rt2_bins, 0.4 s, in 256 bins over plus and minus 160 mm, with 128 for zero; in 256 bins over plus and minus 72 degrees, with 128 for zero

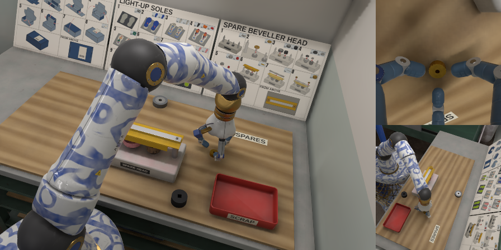R 517 -244 35, 0 0 -100, 94 35 0, 39, tips 0 -28 132, 24 14 133, -24 14 133. Base. Camera -146 -237 721, 73 10 -67, 25 -96 13

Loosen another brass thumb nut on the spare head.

0 122 149 177 128 129 86 184 128 128 128 128 128 128 128 128 128 128 128 128
